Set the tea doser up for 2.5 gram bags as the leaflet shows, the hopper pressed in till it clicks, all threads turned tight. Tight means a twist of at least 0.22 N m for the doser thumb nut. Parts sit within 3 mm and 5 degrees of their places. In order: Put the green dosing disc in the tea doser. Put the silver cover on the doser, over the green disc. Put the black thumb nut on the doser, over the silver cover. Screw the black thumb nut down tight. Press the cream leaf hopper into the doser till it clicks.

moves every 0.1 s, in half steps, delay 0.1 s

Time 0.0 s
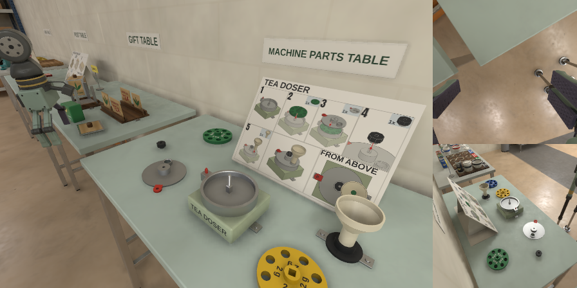C530 R384573389505600508525507403120e312534330

hold
R502500501
R512502504503498500500
R531504509507496500500e513502520
R552506514512494501500e521508536
R572508517516492499500e531512549
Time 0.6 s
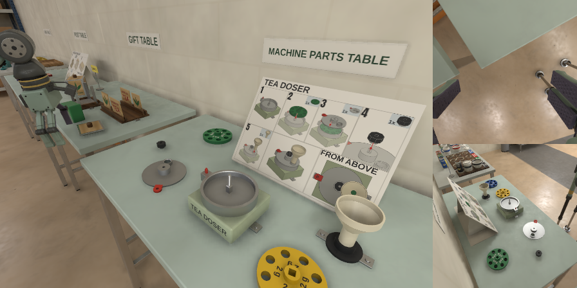C530 R387574390505599511527509404120e313534332

R594510516519490494500e541512556
R614508511522490491500e550514563
R636504505525488486500e563516570
R651502496528488479500e573518570
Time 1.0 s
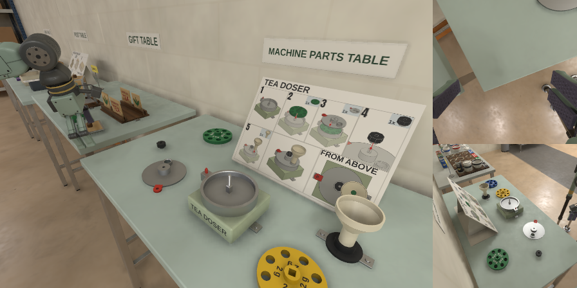C530 R411576393507596526535522409120e326537348

R660496481526492472500e578518566
R670492461524494465500e588520566
R671488443520496460500e593522560
R668482427514500455500e596522552
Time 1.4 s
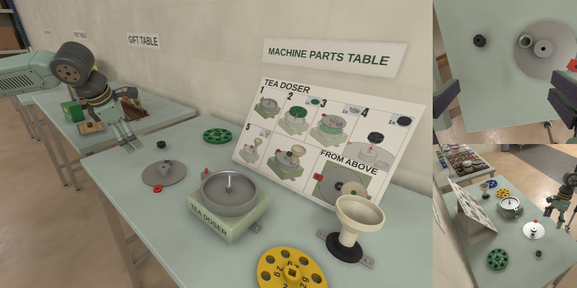C530 R441575389521588542545530416120e340540359

R656478413508502453500e595524544
R638476404504504455500e589520535
R620476400500506457500e582518527
R598478406496508462500
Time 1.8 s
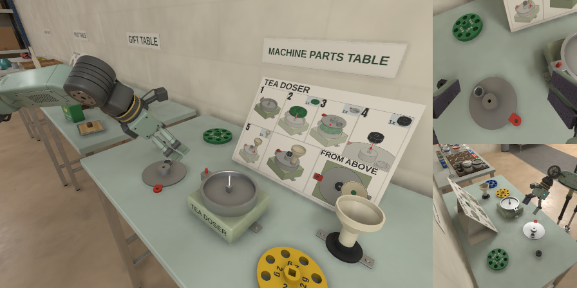C530 R478570368550572548554517418120e366544370

R577480415493510467500
R555484431494508475500
R535488454495506484500
R516496475497504490500
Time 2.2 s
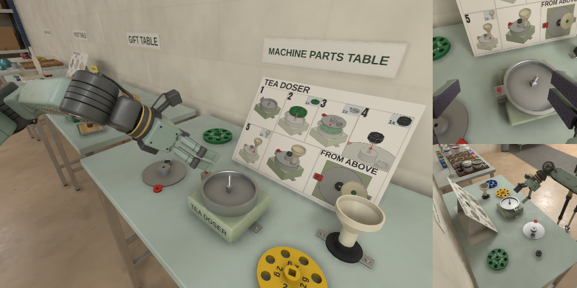C530 R493566352567561542552502414120e377546372

hold
R500500500
hold
hold
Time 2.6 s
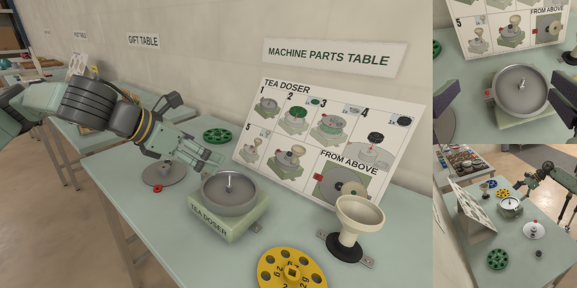C530 R494566350569560541551500414120e377547372

R500502520500500500460
R500506543500498500460
R503510570499494502460
R502512590499492502460
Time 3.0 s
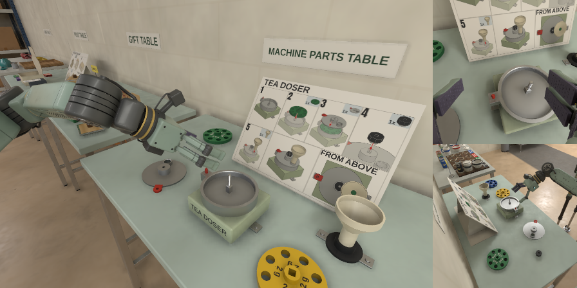C530 R494566356569560541552500414110e375548372

R502514604500488500460
R502514610500484500460
R503516612500484500462
R502516610500484500500
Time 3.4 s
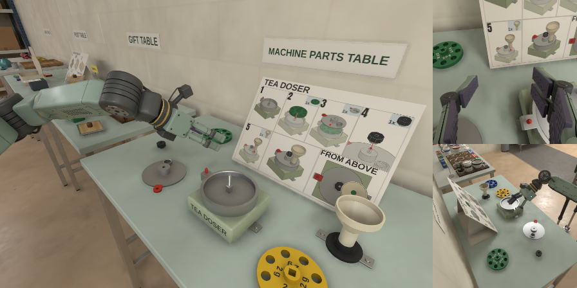C530 R495569378564561547560500420074e371553373

R503518612500484500500
R504518608502484501500
R505520609500484500500e516504502
R505520606500484500500
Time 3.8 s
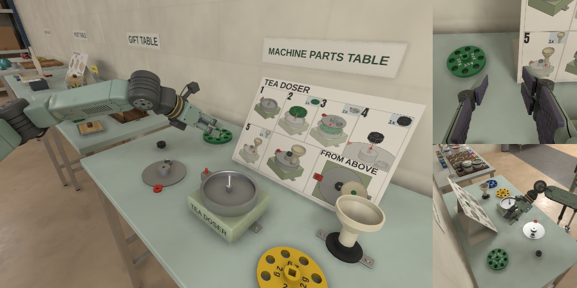C530 R496574402557561554569500427050e372556373

R504522611500484500500
R506524608500484500500
R506526602500484500500
R508526589501488498500
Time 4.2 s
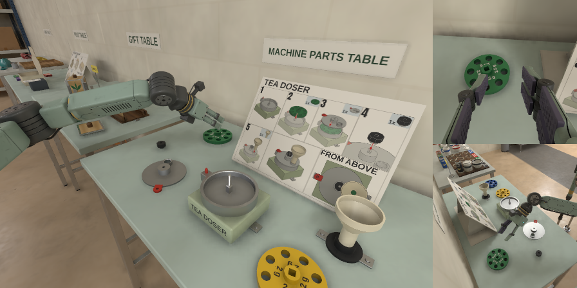C530 R497579429549562561578500437050e380558374

R508528579503490500500
R509528562502494501500
R509524542500496500500
R508520526
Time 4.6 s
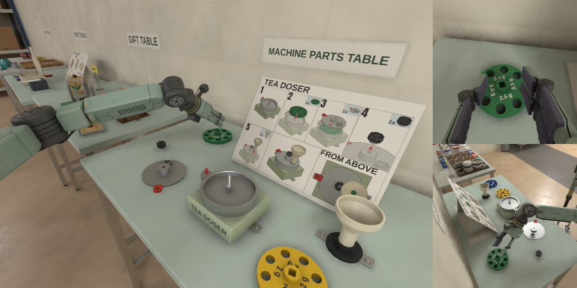C530 R498585442546562563581500441050e385561374

R506514512
hold
hold
hold
R504518505501500498492
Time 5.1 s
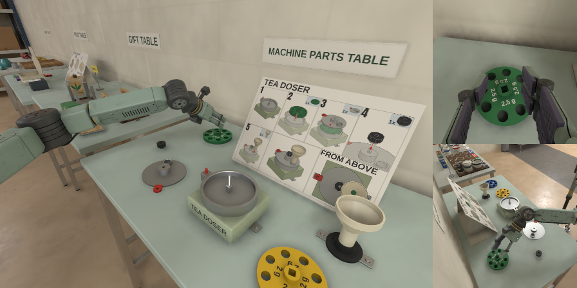C530 R499587445546562564581500441050e387563374

R507536510
R506542509
R503534502
R500526500
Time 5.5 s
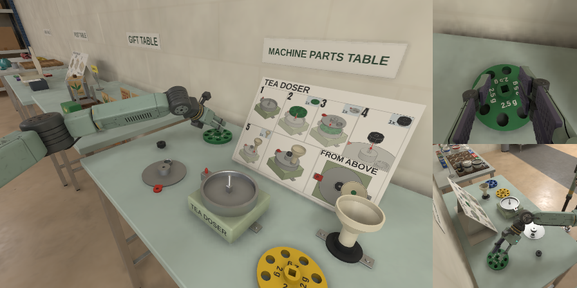C530 R500594446546562564581500441042e388567374

R500516500
R500508500
hold
R500500500
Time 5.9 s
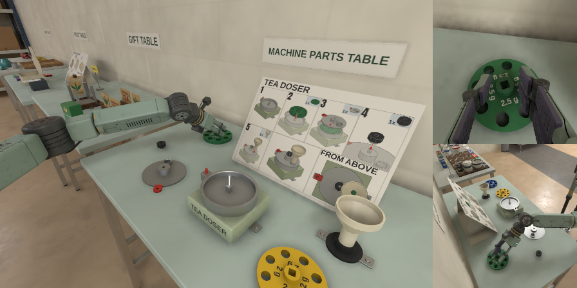C530 R500597446546561564581500441042e388568374

R500500500500500500474
hold
hold
hold
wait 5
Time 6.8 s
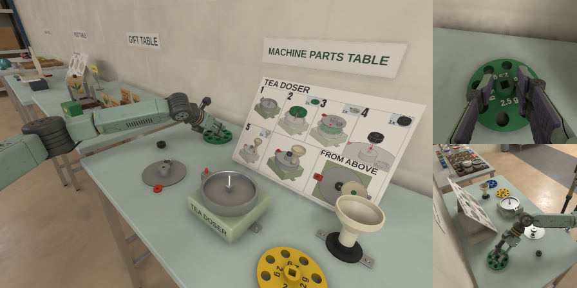C530 R500597446546561564581500441028e388568374

hold
hold
hold
hold
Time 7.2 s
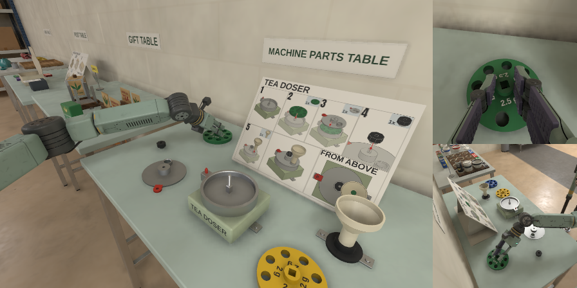C530 R500597446546561564581500441027e388568374

hold
hold
hold
R490488490
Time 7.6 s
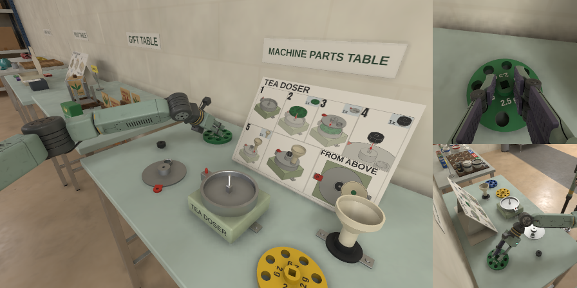C530 R500597446546561564581500441027e388568374

R479474474500502500500
R471456455500504500500
R469448439500506500500
R471442423500510500500
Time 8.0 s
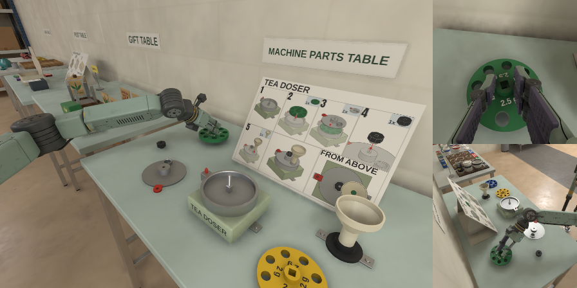C530 R495591439548561563580500440027e382566374

R476442412500514500500
R487446405500516500500
R496448399499516502500e469468494
R501452396499516502500e479466494
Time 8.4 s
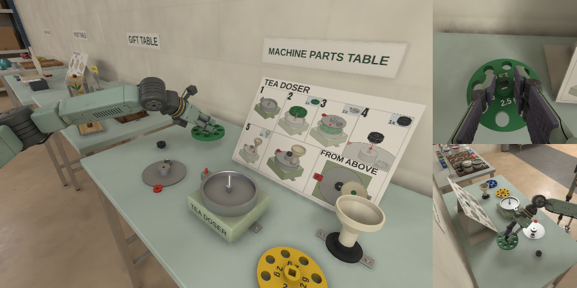C530 R491578417554561557573500431027e370559373

R507456395500516500500e486468495
R511462396500516500500e495474496
R516464392500518500500
R520468394500516500500
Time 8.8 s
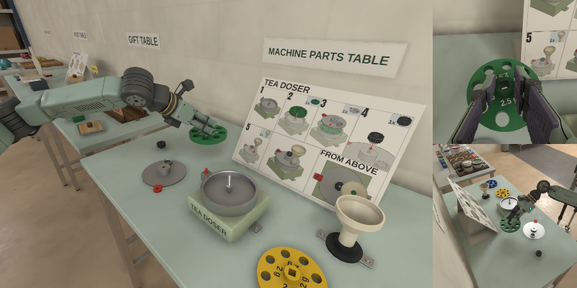C530 R493571397560561552565500424027e368554372

R522470394500516500500
R525474391499516502500
R527478395500516500500
R531482396500516500500
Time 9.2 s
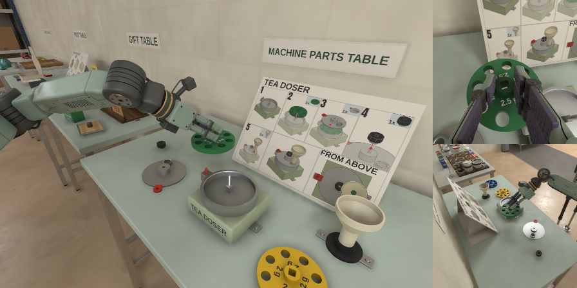C530 R497565374565562544556501417027e372550372

R532486399500516500500
R529494409500512500500
R526502419498508499500
R520512440500504500500
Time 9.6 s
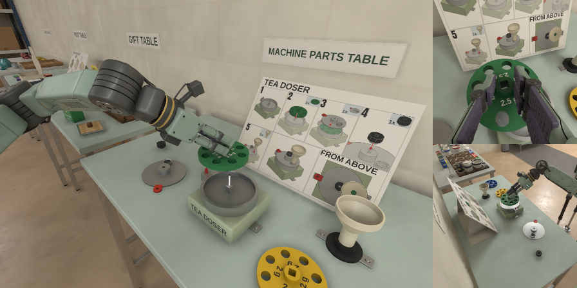C530 R505563351570561537547500412027e385545372

R514518458500504500500
R508522476
R504520491
R501514498
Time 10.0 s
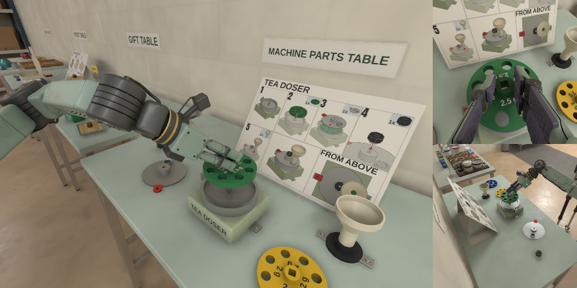C530 R507567345570561536545500411027e389545372

hold
hold
hold
R497500500
R497502500500498500500
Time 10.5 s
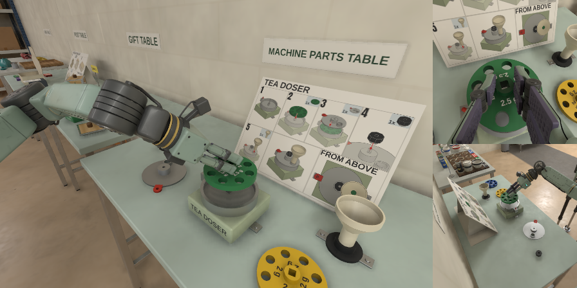C530 R507568345570561536545500411027e389546372

R500506500
R500508500
R500510500
R500510500
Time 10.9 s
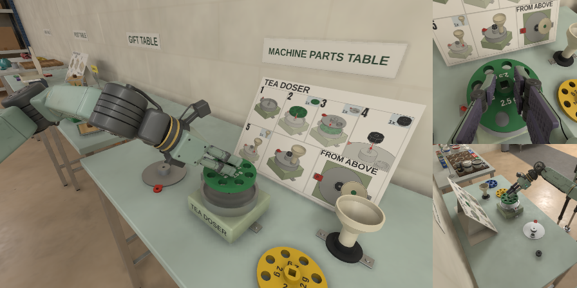C530 R507570346570562537546500411027e389546372

R500510500
R498510499
R498510499
R500510500
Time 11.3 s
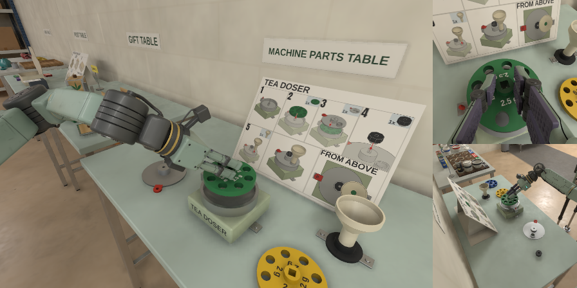C530 R507572345570562537546500411027e389547372

R500510500
R500510500
R499510502
R500510500
